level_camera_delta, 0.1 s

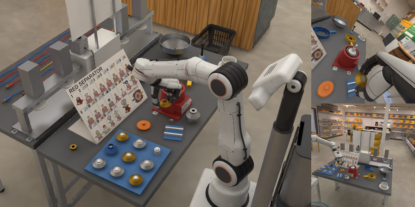R 40 1133 1339, 0 100 0, 74 0 68, 53, tips 22 29 176, 34 103 178, 9 104 178, -14 60 82, -31 59 74. Base. Camera 2086, 0 65 76, 100 0 0

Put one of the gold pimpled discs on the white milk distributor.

R512478551501493499486t500505499i500497500m500497500r500500500l500500500 B500500500
